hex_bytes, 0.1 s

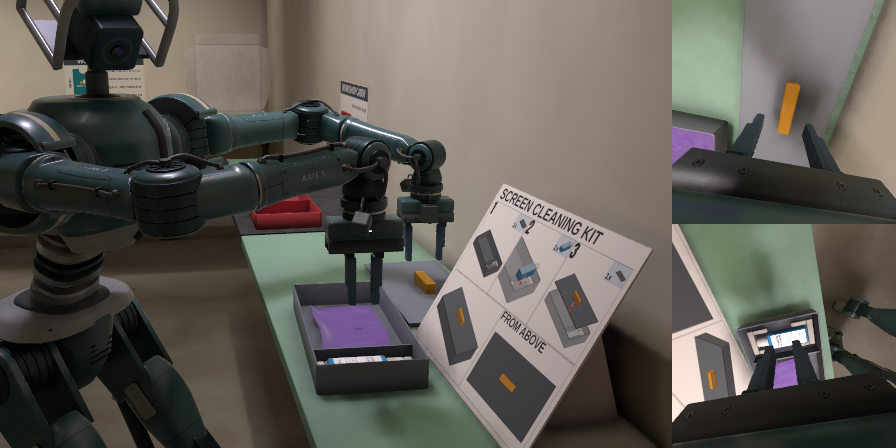R 42 382 1125, 0 100 0, -99 0 -15, 24. L 185 446 1584, -1 100 0, 99 1 14, 54. Base. Camera 532, 0 23 97, 100 0 0

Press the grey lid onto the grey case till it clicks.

800800800800800800C7B81D80E7FF8007FE7E9818800800800
